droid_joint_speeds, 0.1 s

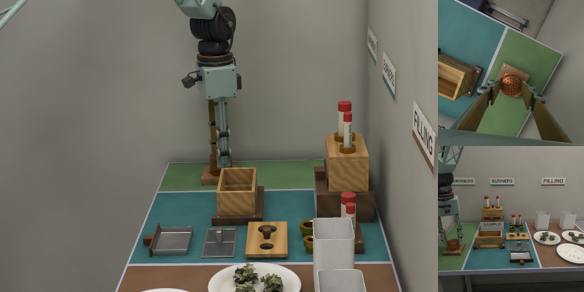R joints 32 53 88 0 39 41, 770 -467 66, 0 0 -100, 96 29 0, 57. Torso joints 162. Camera -986 -636 706, 94 9 -33, 8 -100 -5

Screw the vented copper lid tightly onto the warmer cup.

[0.00, 0.00, 0.00, 0.00, 0.00, 1.57, 0.71, 0.000]
